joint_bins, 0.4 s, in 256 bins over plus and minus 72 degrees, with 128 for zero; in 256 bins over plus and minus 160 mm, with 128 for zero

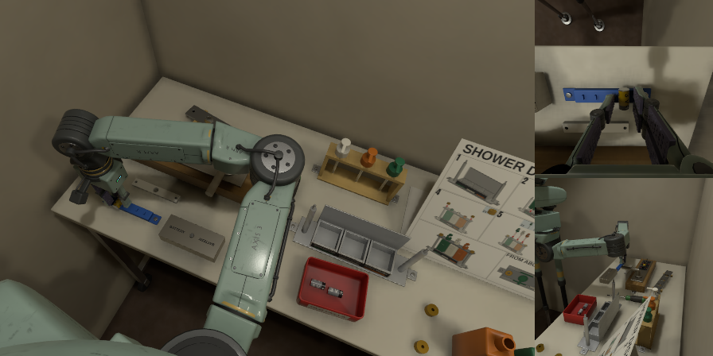R joints -11 99 -87 109 -80 90 -70, 418 430 36, 0 0 -100, -18 98 0, 30. Torso joints 618. Base. Camera 253 -38 797, 47 23 -85, 54 -84 7

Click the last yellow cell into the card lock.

128 128 128 128 128 128 128 0 128 128 128 128
